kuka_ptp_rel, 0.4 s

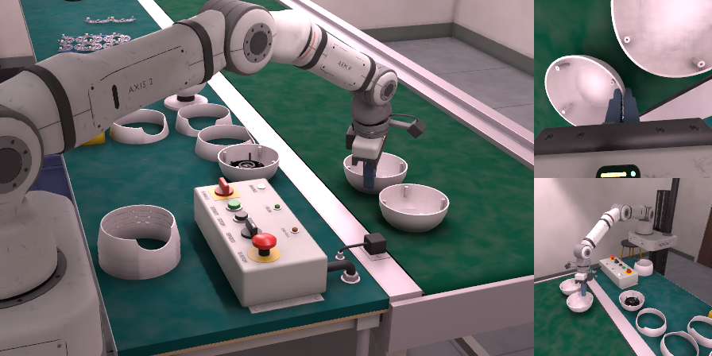R joints -27 77 43 8 49 60, 751 377 800, 14 19 -97, -60 -76 -24, 2. Torso joints 540. Camera 95 -872 1468, 30 85 -43, 94 -33 1

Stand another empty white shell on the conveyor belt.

PTP_REL {A1 -0.08, A2 0.42, A3 -0.34, A4 -0.02, A5 -0.07, A6 0.08}
GRIP(0.0)
